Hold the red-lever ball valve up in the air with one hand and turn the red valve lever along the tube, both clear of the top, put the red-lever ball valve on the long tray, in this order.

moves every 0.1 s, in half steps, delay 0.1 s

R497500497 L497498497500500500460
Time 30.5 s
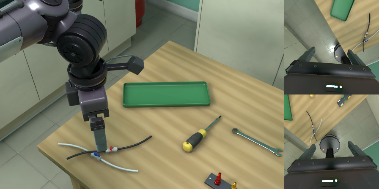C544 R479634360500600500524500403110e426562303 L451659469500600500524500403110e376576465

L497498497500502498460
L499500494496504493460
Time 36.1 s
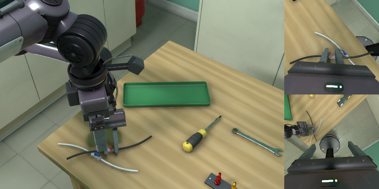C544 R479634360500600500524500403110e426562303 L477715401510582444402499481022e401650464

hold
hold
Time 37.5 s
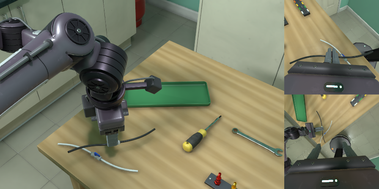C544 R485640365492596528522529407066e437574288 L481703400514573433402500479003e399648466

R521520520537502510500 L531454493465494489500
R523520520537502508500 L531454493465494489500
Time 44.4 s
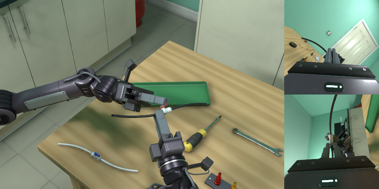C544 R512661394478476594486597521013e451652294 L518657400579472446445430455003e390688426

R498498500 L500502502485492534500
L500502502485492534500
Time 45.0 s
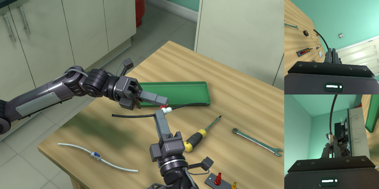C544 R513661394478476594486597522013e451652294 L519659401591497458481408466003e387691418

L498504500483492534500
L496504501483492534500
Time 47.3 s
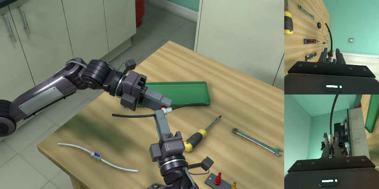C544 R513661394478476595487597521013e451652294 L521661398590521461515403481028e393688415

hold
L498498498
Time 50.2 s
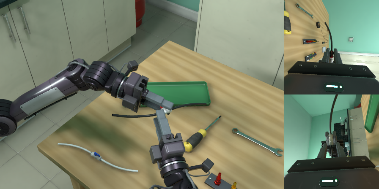C544 R513662393478476595487597521030e451652293 L522662398590520460513403480013e394687415

R513516428 L500510516511504502500
R514516423 L501522533519508502500
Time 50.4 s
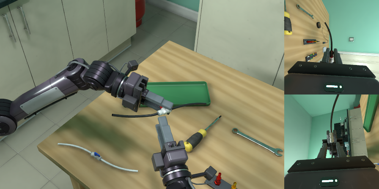C544 R514663388478476595487597521030e451652291 L522662398589521460513403479013e394687416

R512516426 L503530549525510503500
R513516428 L502534557529512504500
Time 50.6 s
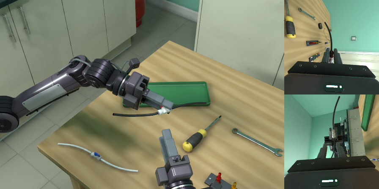C544 R516665378478476595487597521030e450652288 L522665401588525460514405471013e395686419

R509514441 L503536559532512505500
R505508458 L503536559532512505500
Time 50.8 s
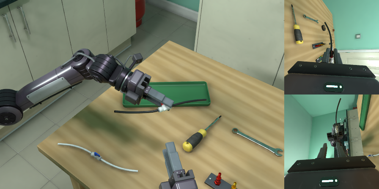C544 R518667372478476595487597521030e450651286 L523668406586529459513408463013e397684425

R499502478 L501536559532512505500
R496498491 L501536559532512505500
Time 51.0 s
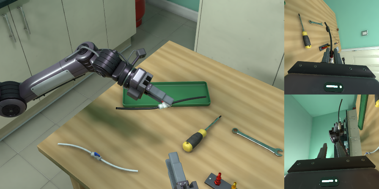C544 R520669364478476595487597521030e450651286 L523673414583537459513415449013e398681431

L503536559534512505500
L503536561533512503500
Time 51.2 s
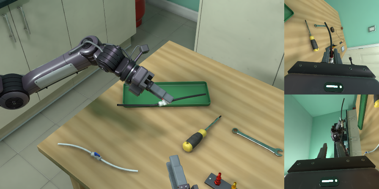C544 R520669363478476595487597521030e450650286 L524677421581544460512422438013e400678436

L501536561531512503500
L501536559532512505500
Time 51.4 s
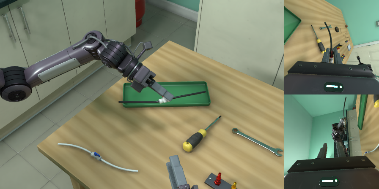C544 R520669363478476595487597521030e450650286 L524682427578550463510431428013e401675441

R494498501 L503536559532512505500
L503534559532512505500
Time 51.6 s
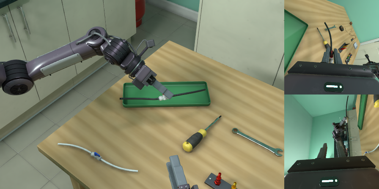C544 R520669363478476595487597521030e450650286 L525685432576554464508438422013e402671444

L501534561534512505500
L501534561534512505500
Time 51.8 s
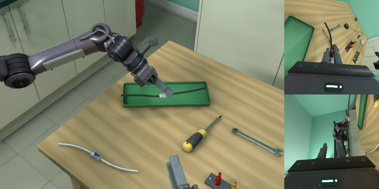C544 R520669363478476595487597521030e450650286 L526690441573561469504451413013e403667448

L503536561531512503500
L503534561531512503500
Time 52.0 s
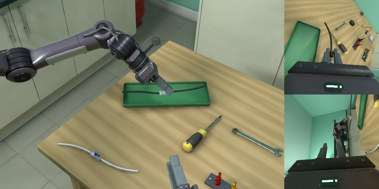C544 R520669364478476595487597521030e450650286 L526694447570566473500462407013e405664450

L503534559534512505500
L503532559534510505500
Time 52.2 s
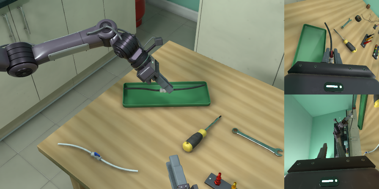C544 R520669364478476595487597521030e450650286 L527698454568570478496474404013e406660452

L501534553529510504500
L499538541521508502500
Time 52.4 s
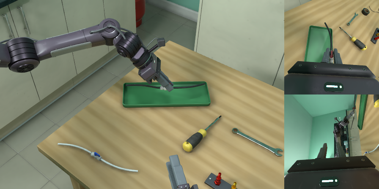C544 R520669364478476595487597521030e450650286 L527702461566574484492486401013e408656452

L497534525513504501500
L496526509506502501500
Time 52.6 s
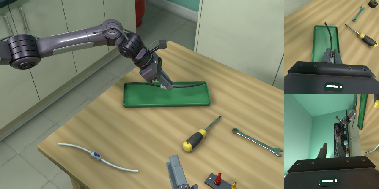C544 R520669364478476595487597521030e450650286 L528707466564576488489494401013e410654452

L496512501504500499500
L495504497
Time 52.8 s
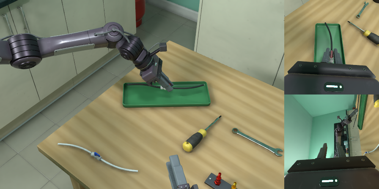C544 R520669364478476595487597521030e450650286 L528710468564576490488497401013e411653452

hold
hold
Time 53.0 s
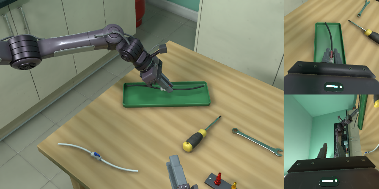C544 R520669363478476595487597521030e450650286 L528711468564576491488498401013e410654451

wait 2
L493496495
L492496493
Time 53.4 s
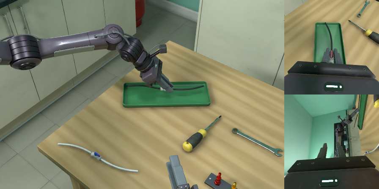C544 R520669363478476595487597521030e450650286 L528711468564576491488498401013e410654451

hold
hold
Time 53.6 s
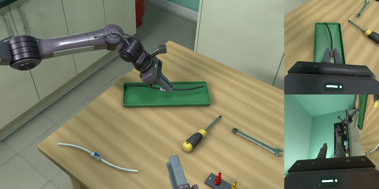C544 R520669363478476595487597521030e450650286 L528711467564576491488498401013e410654452

L496504499
L496512499
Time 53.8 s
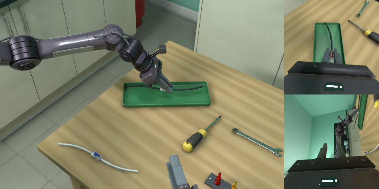C544 R520669364478476595487597521030e450650286 L528711467564576491488498401013e410654452

L494520499
L494522499
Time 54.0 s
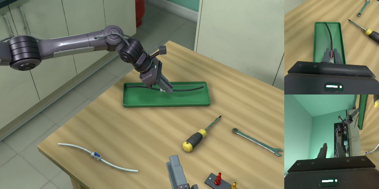C544 R520669364478476595487597521030e450650286 L528712467564576491488498401013e410654451

L493520497
L495512497
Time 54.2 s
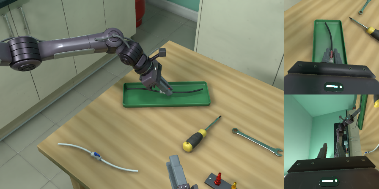C544 R520669364478476595487597521030e450650286 L528715468564576491488498401013e410654451

L495508497
L495504497
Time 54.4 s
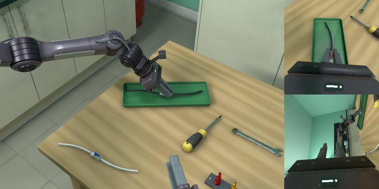C544 R520669364478476595487597521030e450650286 L528717468564576491488498401013e411655450

hold
hold
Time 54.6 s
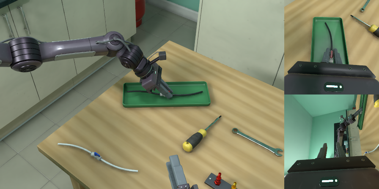C544 R520669364478476595487597521030e450650286 L528718468564576491488498401013e411654449

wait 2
L493496497
L491496498
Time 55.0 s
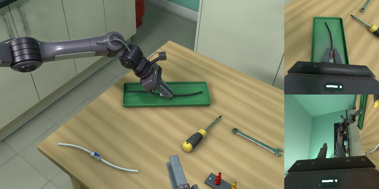C544 R520669363478476595487597521030e450650286 L528718468564576491488498401013e411654449

hold
hold
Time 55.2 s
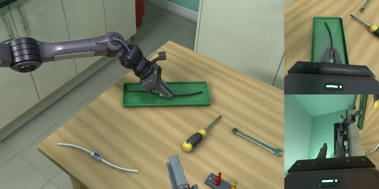C544 R520669363478476595487597521030e450650286 L528718468564576491488498401013e411655450

hold
L495496497500500500511
hold
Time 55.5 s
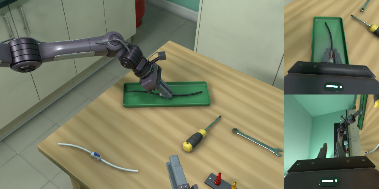C544 R520669364478476595487597521030e450650286 L527718468564576491488498401013e411655450

hold
hold
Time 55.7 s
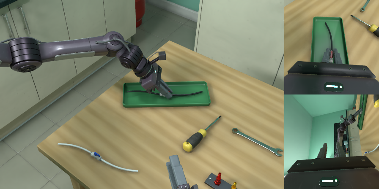C544 R520669364478476595487597521030e450650286 L528718468564576491488498401013e411655450

hold
hold
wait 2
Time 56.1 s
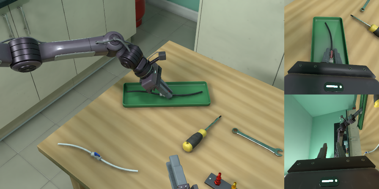C544 R520669364478476595487597521030e450650286 L528718468564576491488498401015e411655450

hold
hold
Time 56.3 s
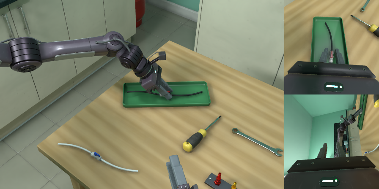C544 R520669364478476595487597521030e450650286 L528718468564576491488498401024e411655450

L494494499
L489490498
L485478499
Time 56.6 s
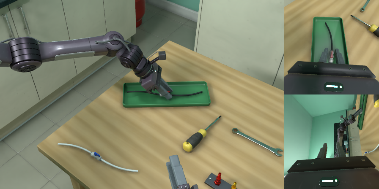C544 R520669364478476595487597521030e450650286 L527718468564576491488498401024e411655450

L482466500
L480450500
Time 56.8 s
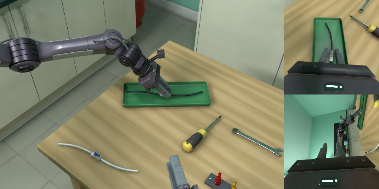C544 R520669364478476595487597521030e450650286 L526715468564576491488498401024e409656451

L476440501
L474432502
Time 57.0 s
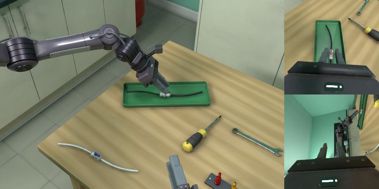C544 R520669364478476595487597521030e450650286 L524709468564576491488498401024e406657454

L472428502
L474438502
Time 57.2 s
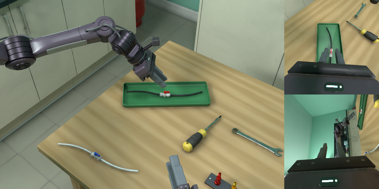C544 R520669363478476595487597521030e450650286 L522704468564576491488498401024e403658456

L482456502
L490476500
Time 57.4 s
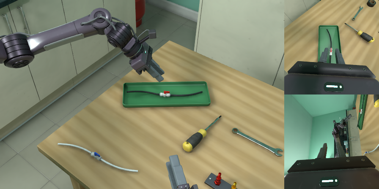C544 R520669364478476595487597521030e450650286 L519696469564576491488498401024e402658459

hold
hold
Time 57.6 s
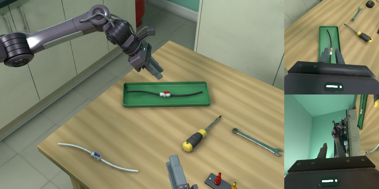C544 R520669364478476595487597521030e450650286 L518694469564576491488498401024e401657459

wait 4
L500498498
hold
